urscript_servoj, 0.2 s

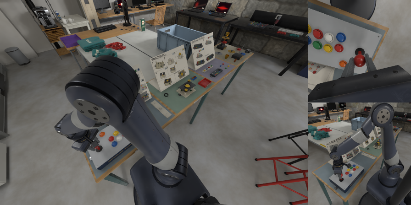R joints -45 30 99 0 51 0, 342 283 116, 0 -1 -100, -71 70 0, 33. Torso joints 510. Camera 7 115 711, 55 -33 -76, -51 -86 0
servoj([-0.7885, 0.5280, 1.7223, -0.0049, 0.8981, 0.0014])
rq_move(178)
set_torso([0.510])

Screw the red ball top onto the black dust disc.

servoj([-0.7876, 0.5333, 1.7257, -0.0052, 0.8894, 0.0007])
rq_move(193)
